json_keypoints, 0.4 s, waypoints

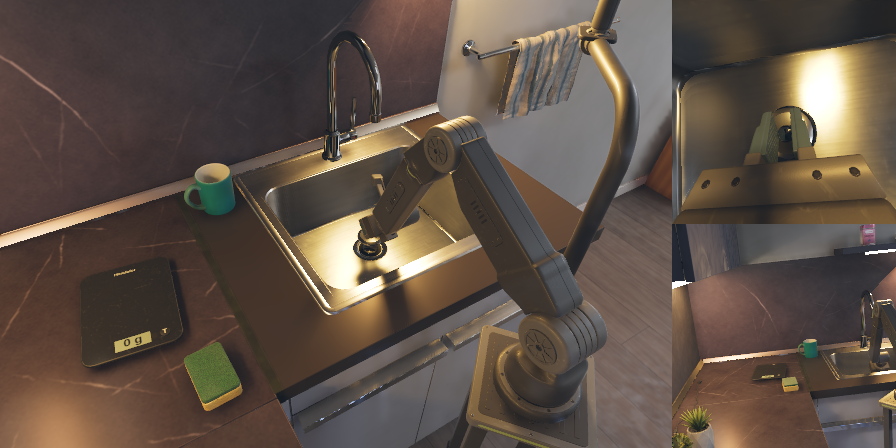R 396 -388 74, 52 -43 -73, -63 -77 0, 18. Camera 166 493 899, 26 -70 -67, -94 -34 0
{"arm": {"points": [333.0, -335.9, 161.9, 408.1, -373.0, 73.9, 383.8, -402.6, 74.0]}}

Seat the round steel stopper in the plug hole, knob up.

{"arm": {"points": [330.8, -333.2, 135.0, 400.2, -377.4, 47.1, 387.5, -392.8, 47.1]}}
